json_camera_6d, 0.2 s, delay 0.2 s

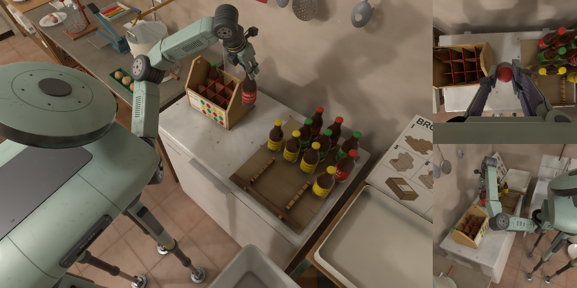R 121 -268 924, 39 29 88, 67 57 -48, 27. Base. Camera 945, -8 -59 -81
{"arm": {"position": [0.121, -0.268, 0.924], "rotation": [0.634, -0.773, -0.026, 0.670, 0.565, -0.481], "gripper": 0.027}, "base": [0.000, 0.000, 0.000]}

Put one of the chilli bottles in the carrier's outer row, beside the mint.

{"arm": {"position": [0.036, -0.307, 0.918], "rotation": [0.635, -0.772, -0.024, 0.671, 0.566, -0.479], "gripper": 0.000}, "base": [0.000, 0.000, 0.000]}
